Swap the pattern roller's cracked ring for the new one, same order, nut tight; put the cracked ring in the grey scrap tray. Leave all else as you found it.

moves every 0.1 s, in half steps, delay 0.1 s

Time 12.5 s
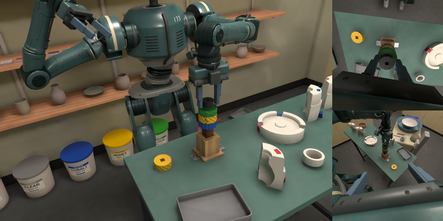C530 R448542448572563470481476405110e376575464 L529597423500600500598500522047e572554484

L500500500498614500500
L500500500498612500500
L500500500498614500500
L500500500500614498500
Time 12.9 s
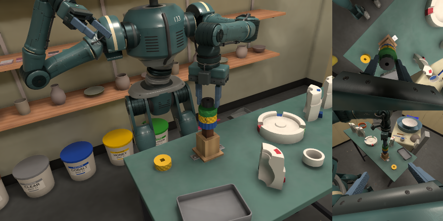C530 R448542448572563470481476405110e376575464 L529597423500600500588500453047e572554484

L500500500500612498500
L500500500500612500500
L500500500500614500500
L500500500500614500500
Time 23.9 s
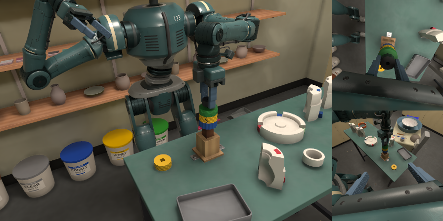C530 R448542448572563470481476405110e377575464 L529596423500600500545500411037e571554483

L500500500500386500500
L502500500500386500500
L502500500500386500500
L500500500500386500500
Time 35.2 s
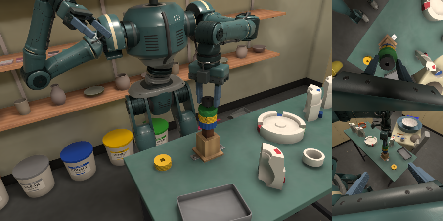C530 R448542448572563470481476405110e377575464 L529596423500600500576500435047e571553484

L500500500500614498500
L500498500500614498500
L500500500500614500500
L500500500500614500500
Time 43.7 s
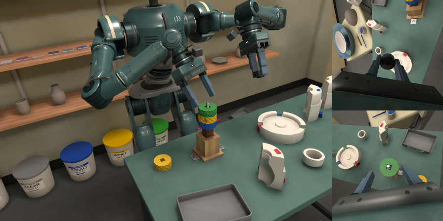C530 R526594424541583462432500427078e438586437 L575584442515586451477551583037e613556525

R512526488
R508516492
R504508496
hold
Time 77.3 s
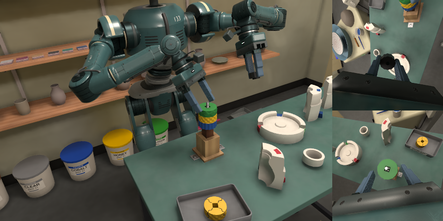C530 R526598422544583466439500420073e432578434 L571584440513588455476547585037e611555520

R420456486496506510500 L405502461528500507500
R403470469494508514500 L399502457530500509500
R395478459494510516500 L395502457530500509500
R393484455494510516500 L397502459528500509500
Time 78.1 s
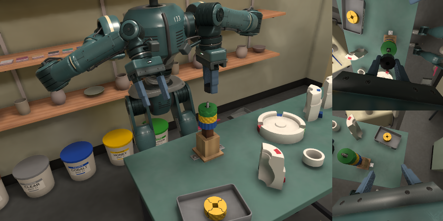C530 R486585410524586455432482429073e406568439 L529585423502600496473504596037e574549485

R460494483498504508500 L478516489504500502500
R482496491498502504500 L496514498
R494498498
hold
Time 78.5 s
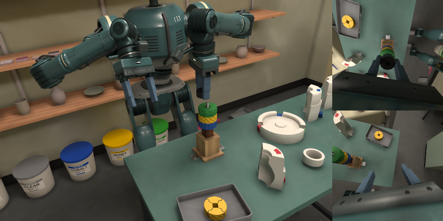C530 R479583407520586452431477431073e400566441 L525587421500600500473500596037e566550482

hold
L508506502
L516514504
L520518507
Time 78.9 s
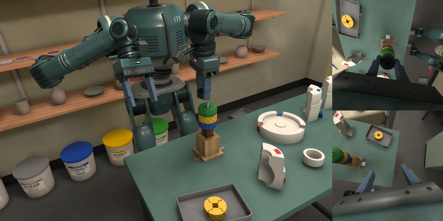C530 R479583407520586452431477431073e400566441 L525588422500600499473501596037e567550482

L518518507502500500500
L510518504
L504516500
L500514500
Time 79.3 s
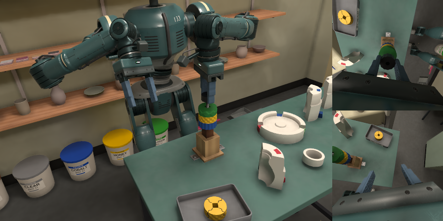C530 R479583407520586452431477431073e400566441 L528592423500600500473500596037e570553483

L500514500
L500514500
L500514500
L500508500
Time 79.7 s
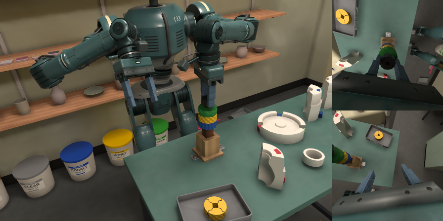C530 R479583407520586452431477431073e400566441 L528595423500600500473500596037e570554483

hold
hold
L500504500500546500500
L500504500500592500500
L500504500500612500500
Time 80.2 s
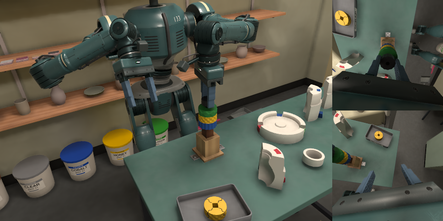C530 R479583407520586452431477431073e400566441 L528595423500600500485500599037e571555483

L500504498500616500500
L500504500500616500500
L500504500498616500500
L500504500498616500500
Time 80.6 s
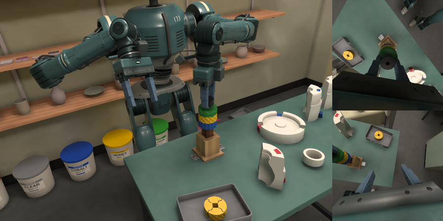C530 R479583407520586452431477431073e400566441 L528595423500600500561500579037e571554483

L500504500498616500500
L500504498498618500500
L500504498500616500500
L500504498498616500500
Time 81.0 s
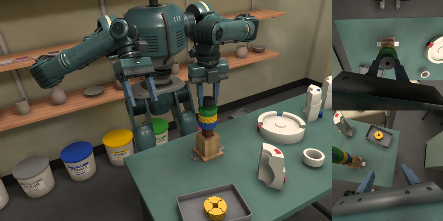C530 R479583407520586452431477431073e400566441 L529595423500600500600500508037e571554483

L500504500498616500500
L500504500498618500500
L500504498498616500500
L500504498500616500500
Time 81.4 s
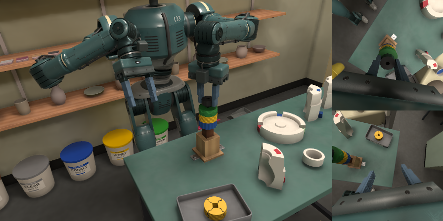C530 R479583407520586452431477431073e400566441 L529595423500600500573500431037e571553483

L500504498500616500500
L500504500498616500500
L500504500498614500500
L500504498500614500500
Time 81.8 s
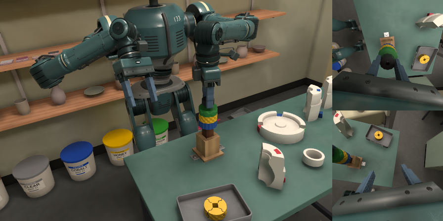C530 R479583407520586452431477431073e400566441 L528595423500600500498500400037e571553483

L500504498500618500500
L500504498500616500500
L500504500500616500500
L500504500500616500500
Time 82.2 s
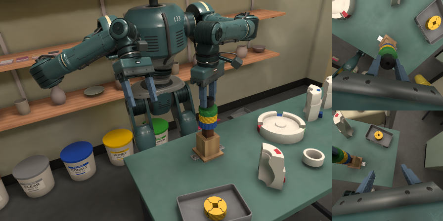C530 R479583407520586452431477431073e400566441 L528596423500600500433500426037e571553483

L500504500500616500500
L500504500500616500500
L500504500500610500500
L500504498500568500500
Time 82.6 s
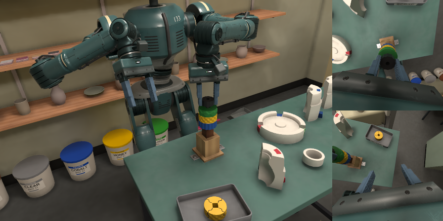C530 R479583407520586452431477431073e400566441 L528596423500600500401500511037e571553483

L500504498500526500500
hold
L500504500
L500504500500500500510
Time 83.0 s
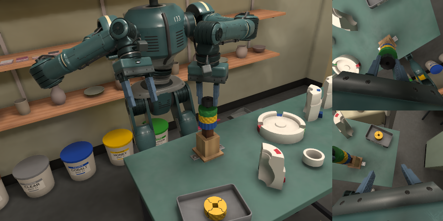C530 R479583407520586452431477431073e400566441 L528596423500600500408500540037e571553483

L500502500
L502500500500494500500
L502498502500456500500
L500498502500414502500
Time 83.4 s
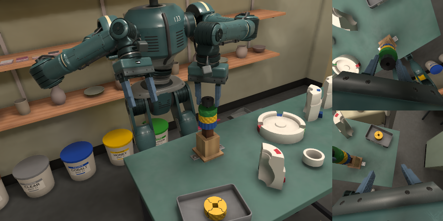C530 R479583407520586452431477431073e400566441 L529596423500600500408500538047e571553483

L500500500500392502500
L500500500500388500500
L500500500502386500500
L500500500500386500500
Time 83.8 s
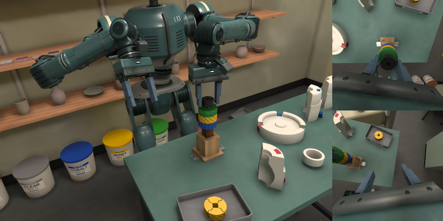C530 R479583407520586452431477431073e400566441 L529596423500600500405500470047e572553484

L500500500500388500500
L500500500500386500500e500508500
L500500500500386502500
L500502500500386500500
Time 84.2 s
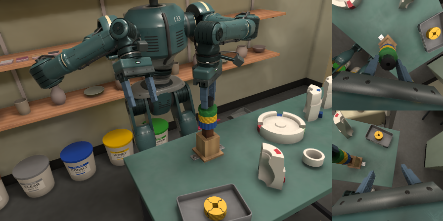C530 R479583407520586452431477431073e400566441 L529596423500600500458500409047e571553484

L500500500500386500500
L500500500502386500500
L500500500500388502500
L500500500500388500500
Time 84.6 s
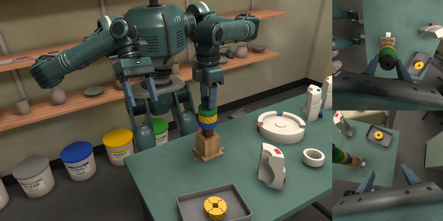C530 R479583407520586452431477431073e400566441 L529596423500600500538500408047e571553483

L500500500500386500500
L500500500500388500500
L500500500500386500500
L500500500502384500500
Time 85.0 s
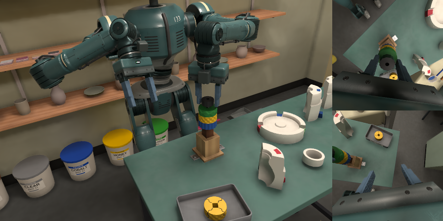C530 R479583407520586452431477431073e400566441 L529596423500600500589500455047e571553484

L500500500502386500500
L500500500500388500500
L500500500500388500500
L500500500500386500500
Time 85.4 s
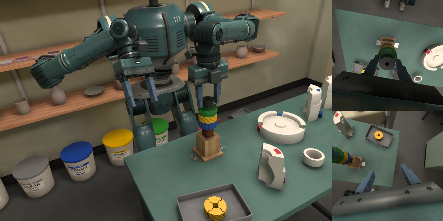C530 R479583407520586452431477431073e400566441 L529596423500600500590500544047e571553483

L500500500500388500500
L500500500500388500500e500510500
L500500500500386500500
L500500500500386502500
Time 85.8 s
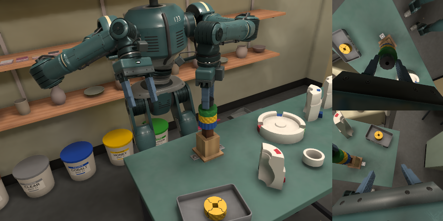C530 R479583407520586452431477431073e400566441 L529596423500600500538500592047e571554483

L500500500500388502500
L500500500502394500500
L500500500502432500500
L500500500500474500500
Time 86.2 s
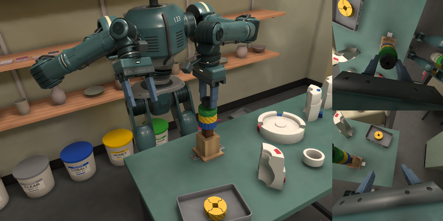C530 R479583407520586452431477431073e400566441 L529596423500600500450500587047e571555483

hold
L500500500500500500481
hold
hold
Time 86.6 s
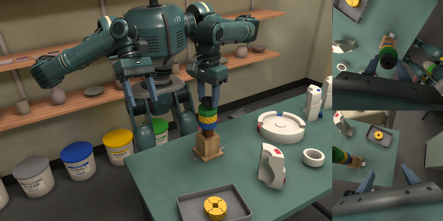C530 R479583407520586452431477431073e400566441 L529596423500600500441500580046e571555483

hold
L500500500500508500500
L500500500500546500500
L500500500500588500500
